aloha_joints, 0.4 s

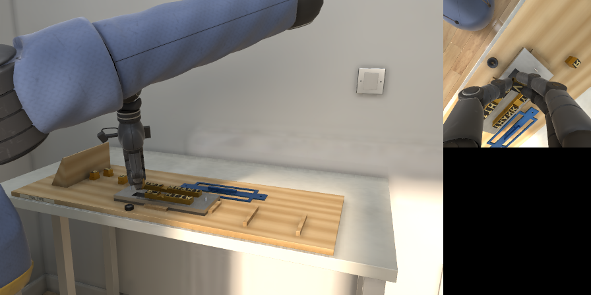R joints 111 30 -106 133 -73 -1 149, 588 -60 82, 17 6 -98, 73 67 17, 10, tips 0 -20 176, 15 7 177, -15 18 178. Torso joints 627. Base. Camera -232 -723 447, 87 42 -26, 44 -90 1
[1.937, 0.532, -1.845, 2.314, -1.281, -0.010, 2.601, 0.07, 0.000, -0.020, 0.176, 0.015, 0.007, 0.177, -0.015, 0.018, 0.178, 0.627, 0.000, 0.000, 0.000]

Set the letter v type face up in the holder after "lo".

[1.974, 0.498, -1.918, 2.321, -1.256, -0.033, 2.863, 0.00, 0.000, -0.017, 0.176, 0.015, 0.007, 0.177, -0.015, 0.014, 0.177, 0.628, 0.000, 0.000, 0.000]
